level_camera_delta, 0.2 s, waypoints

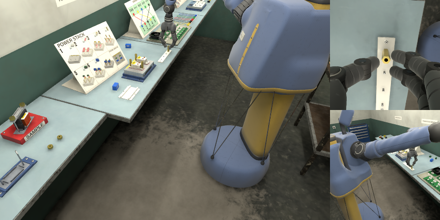R 40 700 1619, 1 100 0, 94 -1 -34, 18, tips 0 -21 176, 15 19 178, -15 19 178. Base. Camera 1579, 2 63 77, 100 -3 0

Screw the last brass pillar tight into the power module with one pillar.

R500500500500500500490t500506500i500494500m500494500 B499500500
